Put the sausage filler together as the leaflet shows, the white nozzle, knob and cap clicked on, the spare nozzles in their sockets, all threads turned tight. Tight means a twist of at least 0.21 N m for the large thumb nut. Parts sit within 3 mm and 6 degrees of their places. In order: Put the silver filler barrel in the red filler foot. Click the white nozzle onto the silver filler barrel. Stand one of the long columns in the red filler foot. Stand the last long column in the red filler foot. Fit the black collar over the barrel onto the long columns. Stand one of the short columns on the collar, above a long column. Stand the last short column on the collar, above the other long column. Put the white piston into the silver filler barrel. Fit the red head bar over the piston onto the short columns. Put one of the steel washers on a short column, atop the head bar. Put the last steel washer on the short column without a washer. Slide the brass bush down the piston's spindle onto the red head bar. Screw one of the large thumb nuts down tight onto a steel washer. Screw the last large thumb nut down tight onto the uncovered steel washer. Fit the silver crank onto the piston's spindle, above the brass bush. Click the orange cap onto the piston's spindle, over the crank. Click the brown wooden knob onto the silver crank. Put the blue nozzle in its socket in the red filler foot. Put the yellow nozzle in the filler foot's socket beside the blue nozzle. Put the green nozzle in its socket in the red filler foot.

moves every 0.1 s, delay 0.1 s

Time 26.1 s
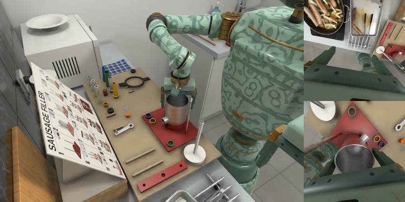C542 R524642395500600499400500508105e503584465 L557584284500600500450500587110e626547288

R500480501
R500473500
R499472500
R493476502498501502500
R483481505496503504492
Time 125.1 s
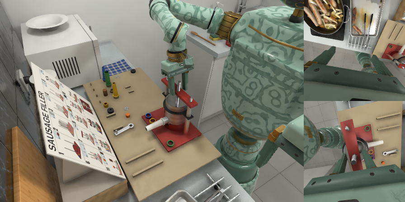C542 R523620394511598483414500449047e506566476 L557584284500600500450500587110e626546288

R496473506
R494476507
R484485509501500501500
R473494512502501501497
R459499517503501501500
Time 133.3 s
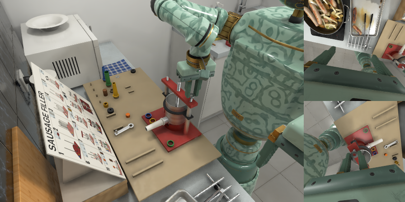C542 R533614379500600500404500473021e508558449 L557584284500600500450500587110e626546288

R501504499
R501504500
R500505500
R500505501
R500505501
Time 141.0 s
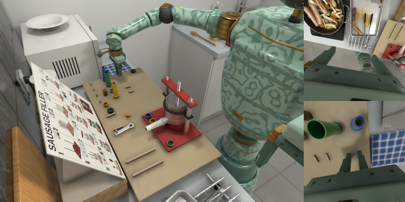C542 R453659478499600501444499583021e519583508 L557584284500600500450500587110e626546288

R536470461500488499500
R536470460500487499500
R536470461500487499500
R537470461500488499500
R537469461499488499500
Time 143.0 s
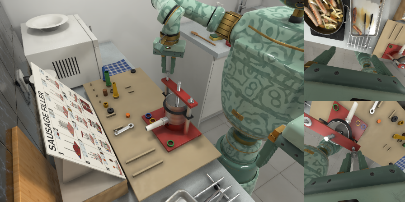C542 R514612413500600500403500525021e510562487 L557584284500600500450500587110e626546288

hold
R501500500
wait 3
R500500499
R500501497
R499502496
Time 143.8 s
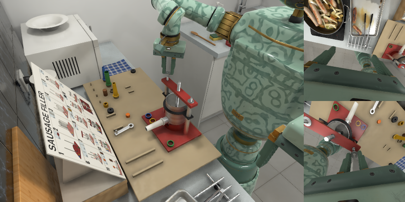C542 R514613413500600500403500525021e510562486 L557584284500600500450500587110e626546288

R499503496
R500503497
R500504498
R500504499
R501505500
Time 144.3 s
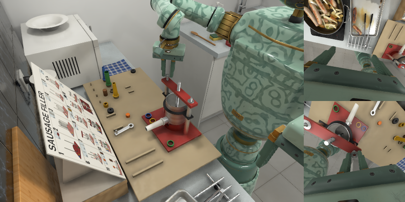C542 R513615411500600500403500525021e509563484 L557584284500600500450500587110e626546288

R501505500
R500505500
R500505500
R501505501
R501505501
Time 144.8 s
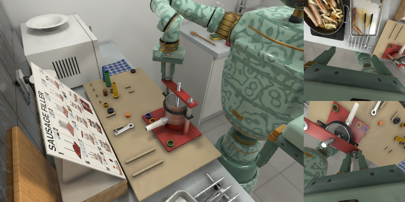C542 R513618411500600500403500525021e509564484 L557584284500600500450500587110e626546288

R500505500
R500504500
hold
hold
R501501501500500500517
hold
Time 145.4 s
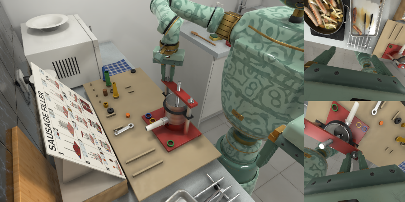C542 R513619411500600500403500525021e509565484 L557584284500600500450500587110e626546288

R500500500
hold
hold
hold
R501489500
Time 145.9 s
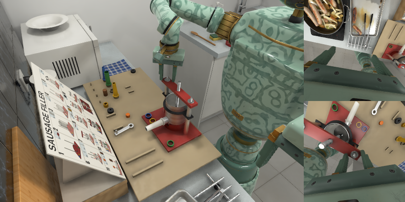C542 R513619411500600500403500525038e509565484 L557584284500600500450500587110e626546288

R500478501
R499474503
R498477507499501500500
R495487516499503501500
R490499524499505501500e510501525
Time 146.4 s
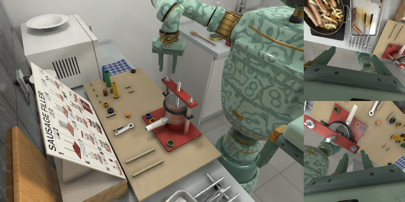C542 R512609414499600499404500527038e511561488 L557584283500600500450500587110e626546288

R483511525498506502500
R475519522498508502500
R464527516498509502500
R456531511498510502497
R452534509497510503500
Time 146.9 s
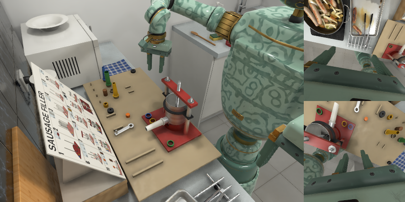C542 R496620424496600495409498541035e514568499 L557584284500600500450500587110e626546288

R450535507497510503500
R450535505497510503500
R450534503496510503500
R449534500496510503500
R449534498496510503497
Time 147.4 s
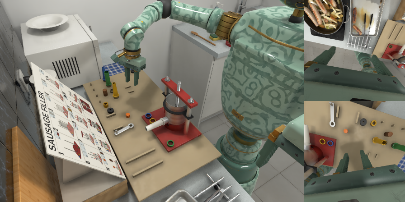C542 R469639427491599490418498557035e511577495 L557584284500600500450500587110e626546288

R449533497496510503500
R450532496496510503500
R456529496496509503500
R464525496497507503500
R476520496498505502500
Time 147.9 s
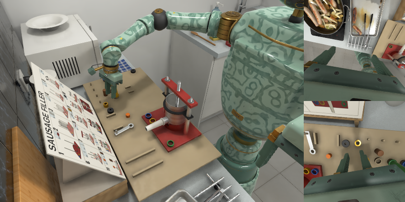C542 R445656425486598486429500570032e505587481 L556584284500600500450500587110e626546288

R488515496
R495509497
R499503499499500501500
R500500499
hold
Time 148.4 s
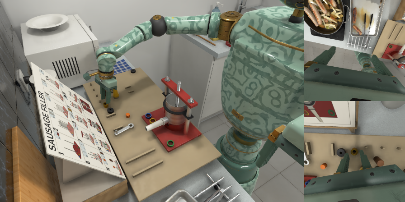C542 R442661424485598485430500572032e505590478 L557584284500600500450500587110e626546288

hold
hold
R500499500
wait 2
R499507499
R498514498
R498516498
R498513499
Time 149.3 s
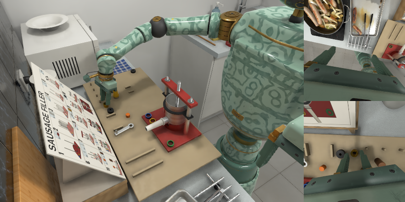C542 R441664423485598485430500572032e505592476 L557584284500600500450500587110e626546288

R500507499
hold
hold
R500500500500500500468
R500500500
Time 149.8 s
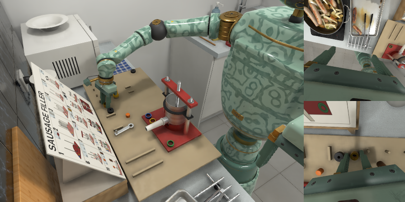C542 R440667423485598485430500572032e504594474 L557584284500600500450500587110e626546288

hold
hold
R501498501
R501493501
R500488500
R500489500
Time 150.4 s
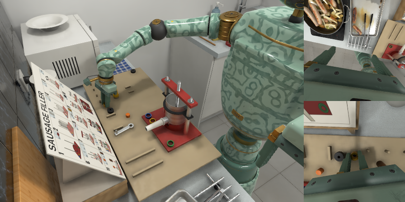C542 R440666423485598485430500572021e504592475 L557584284500600500450500587110e626546288

R500494500
R500497500
hold
hold
hold
R510492497500497500500
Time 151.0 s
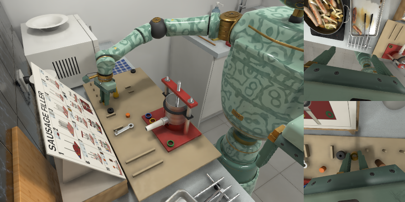C542 R440663423485598485430500572021e504592475 L557584284500600500450500587110e626546288

R521484494501493500500
R533475490501488500500
R542469487501484499500
R548465485501482498500
R549463485501482498500e505477514
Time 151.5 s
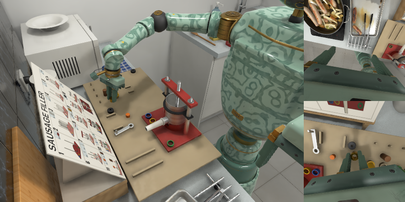C542 R453654419487598484419499559021e506586483 L557584284500600500450500587110e626546288

R550462484501481498500
R551463484501481498500
R551463484501481499500
R550462485500481499500
R550462484500481499500
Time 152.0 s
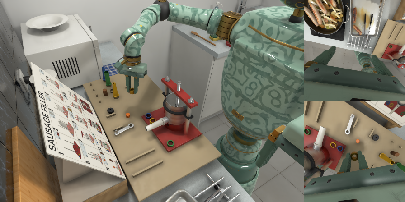C542 R482632410494598483403499526021e509573489 L557584284500600500450500587110e626546288

R550462484500481499500
R551462484499481499500
R550463484499481498500
R547465485499482499500
R542468487499484499500
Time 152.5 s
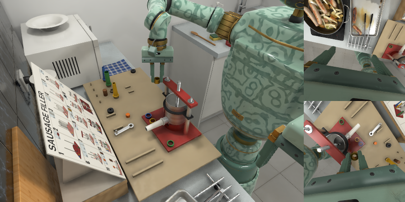C542 R508612402501598481400500492021e509564485 L557584284500600500450500587110e626546288

R534475490499487499500
R526483492499490499500
R516495495499494499500
R509504498500497500500
R504505499
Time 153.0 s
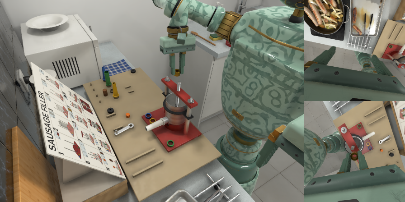C542 R522604398506598480404500474021e509560481 L557584284500600500450500587110e626546288

hold
R501501500
hold
hold
hold
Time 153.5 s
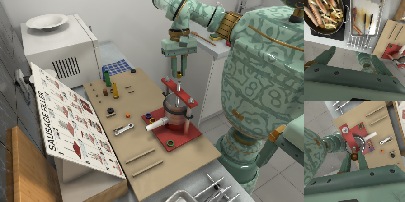C542 R522605397505598480404500473021e509560480 L557584284500600500450500587110e626546288

hold
R500499499
R501500497
R502501496
R502502495
R502502495
R502501496
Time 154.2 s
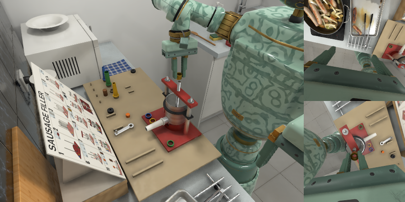C542 R523606396505598480404500473021e508560479 L557584284500600500450500587110e626546288

R501502496499500499500
R501503497
R501504498
R501504500
R501505500
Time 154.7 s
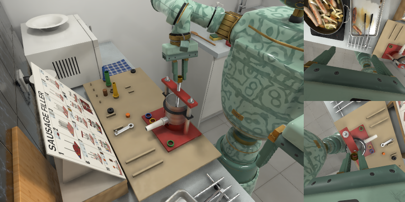C542 R523608394506598480404501473021e508562477 L557584284500600500450500587110e626546288

R501505500
R500505501
R500505501
R500505500
R501505500
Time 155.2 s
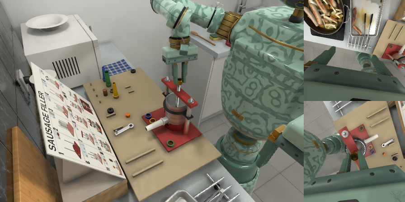C542 R523610394506598479404501473021e507563477 L557584284500600500450500587110e626546288

R501505500
R500505500e501498499
R500504501e501498500
R500504501
R500505500
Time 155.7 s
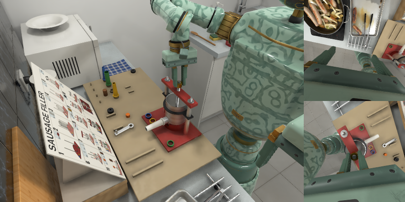C542 R523613394506598480404501473021e507563477 L557584284500600500450500587110e626546288

R501505500
R501505500
R501505500
R500505501
R500504501
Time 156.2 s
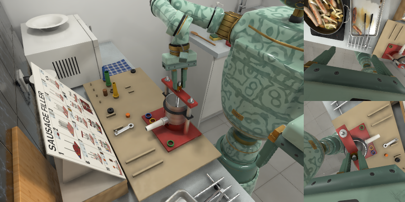C542 R524617394506598480404501473021e507565477 L557584284500600500450500587110e626546288

R500503500
hold
hold
hold
R501500500500500500517
hold
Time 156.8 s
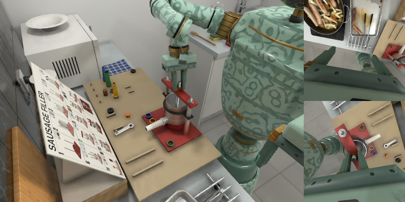C542 R523618394506598480404501473021e507566477 L557584284500600500450500587110e626546288

hold
hold
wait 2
R500488503
R499476506
R497471507500499501500
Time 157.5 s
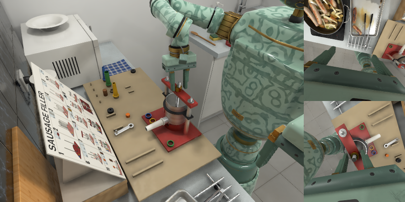C542 R523615394506598479404501473038e508563478 L556584284500600500450500587110e626546288

R494474507
R485482507501498501500
R473492508502496501500
R457498511503494502500
R446500514503493502503
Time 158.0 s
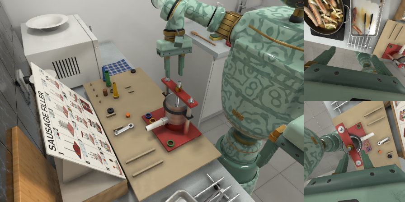C542 R514605398506598482405499468038e509560482 L557584284500600500450500587110e626546288

R441504515503492502500
R440510515503491503500
R443521514504490504500
R449532512504490504500
R455543511504491503500
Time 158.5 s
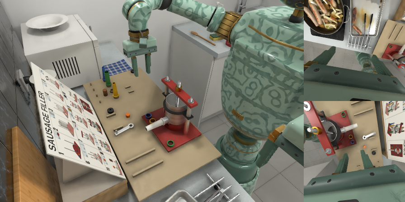C542 R483612406504599488412498453041e508563480 L557584284500600500450500587110e626546288

R460549510504491503500
R463552510504491503500
R464552509503491503500
R464552509503492503500
R464551509503492503503
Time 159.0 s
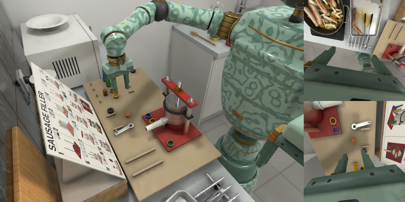C542 R462638411502600495421499439041e504575471 L557584284500600500450500587110e626546288

R468547508503492502500
R474540506503493502500
R483531504502496502500
R492522502
R497512501500499501500
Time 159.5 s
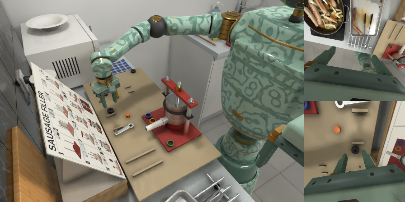C542 R449659414500600500428500431044e503587460 L556584284500600500450500587110e626546288

hold
hold
hold
R500500500
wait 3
R501507500
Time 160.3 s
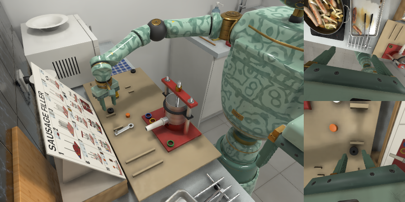C542 R448661414500600500429500430044e503587459 L557584284500600500450500587110e626546288

R501515500
R501517501
R501514500
R501507500
hold
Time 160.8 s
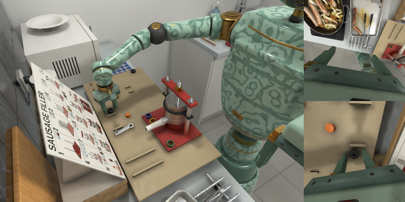C542 R448667414500600500428500430044e503591458 L556584284500600500450500587110e626546288

R500499500
R500499500500500500460
R500500500500500500460
R500500500500500500471
hold
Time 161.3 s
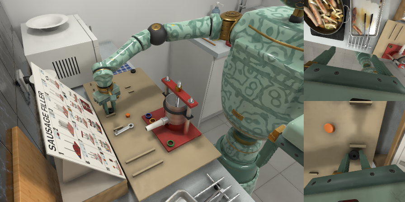C542 R448668414500600500428500430028e503592458 L557584284500600500450500587110e626546288

R501498500
R501493500
R500488501
R500489501
R501494500
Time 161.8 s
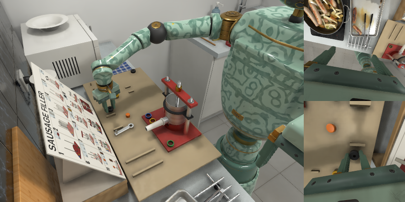C542 R448664414500600500428500430028e503589459 L557584284500600500450500587110e626546288

hold
hold
hold
R508492500500495500500
R518484499500490500500
R529474498500483500500
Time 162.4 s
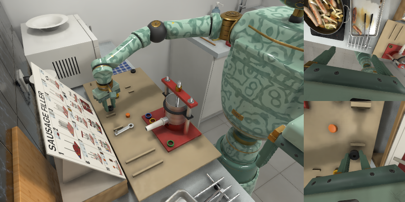C542 R450662414500600500432500427028e503586463 L556584284500600500450500587110e626546288

R537467498500478500500
R542462497500475500500
R544461496500474499500
R544460496501473499500
R544460497501473499500
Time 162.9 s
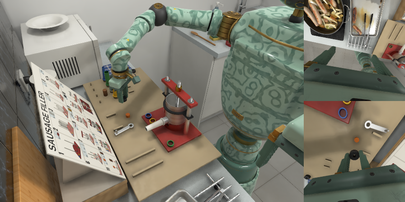C542 R468646412498600499464499407028e505575475 L557584284500600500450500587110e626546288

R545460497501472499500
R545461496500473498500
R545460496500473498500
R544461496501473499500
R541464497501475500500
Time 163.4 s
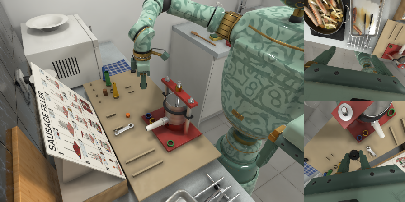C542 R491625410499600499513499401028e509563482 L557584284500600500450500587110e626546288

R536468497501478500500
R528476498500483499500e507483499
R521484498500487499500
R513495499500492499500
R507503500500496499500
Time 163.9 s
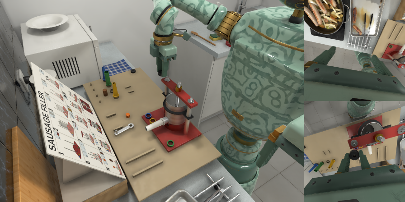C542 R508610409499600500547500412028e512554483 L557584284500600500450500587110e626547288

R503505500500498500500
hold
R501500500
hold
hold
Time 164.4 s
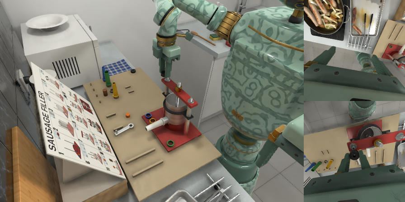C542 R510611409499600500551500414028e512554483 L557584284500600500450500587110e626547288

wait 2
R501500501
R503501502
R504502503
R505502503
R505501502
R505501502
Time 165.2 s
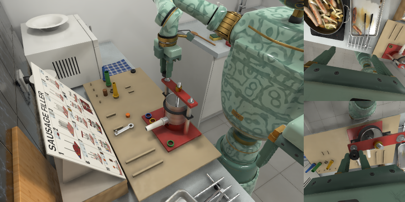C542 R512612410499600500551500414028e512555484 L557584284500600500450500587110e626547288

R504502502
R503503502
R502504502
R501504501
R501504500
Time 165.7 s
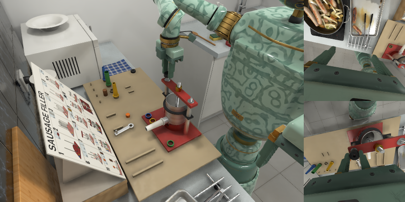C542 R513614411499600500551500414028e512556484 L557584284500600500450500587110e626547288

R501505500
R501505501
R500505501
R500504500
hold
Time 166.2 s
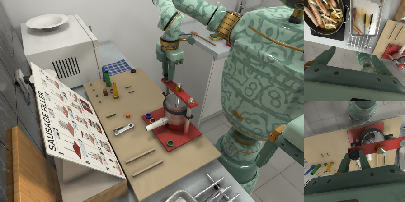C542 R513617411499600500551500414028e511557484 L557584284500600500450500587110e626547288

hold
R501501500500514500500
R501501500500529500500
R501501500499542500500
R501501500499551500500
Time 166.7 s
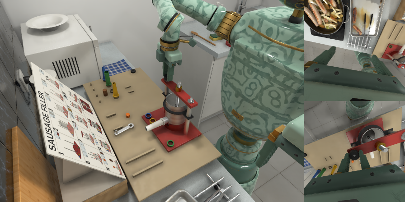C542 R513617411499600500525500403028e511558484 L557584284500600500450500587110e626547288

R501501500500556499500
R501501500499557499500
R501501500499557500500
R501501501499557500500
R501501501499556500500
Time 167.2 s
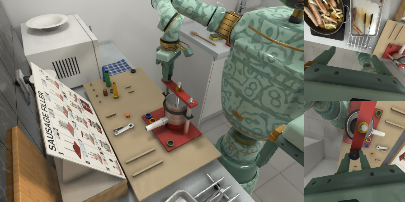C542 R513617411499600500430499428028e510561484 L557584284500600500450500587110e626547288

R501501501499556500500e499504501
R501501501499557500500
R501501501499557500500
R501501501500556500500
R501501501500557499500
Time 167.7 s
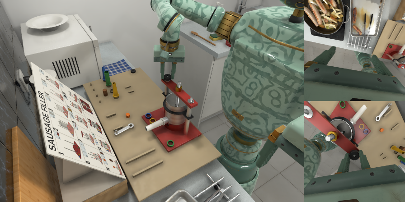C542 R513617411499600499403499523028e509563484 L557584284500600500450500587110e626546288

R501501501500557499500
R501501501500556500500
R501501501500556500500
R501501501500557499500e499504500
R501501501499557499500
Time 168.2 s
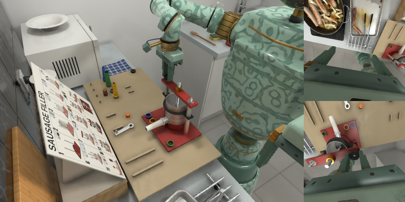C542 R513617411499600500471500596028e508566484 L557584284500600500450500587110e626546288

R501501501499556499500
R501501501499556499500
R501501500500557499500
R501501500500557500500
R501501500499557500500
